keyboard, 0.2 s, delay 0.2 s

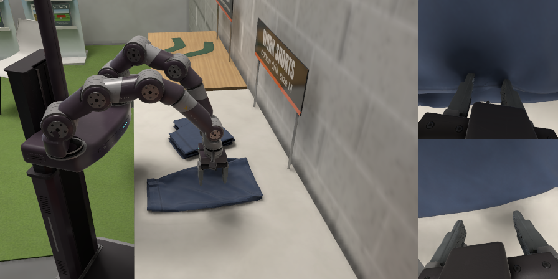R 34 925 1153, 1 100 0, 99 -1 16, 80. L 23 1036 1376, 0 100 0, -99 0 -16, 46. Base. Camera 1857, 1 54 84, 100 -2 0

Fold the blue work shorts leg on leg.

-
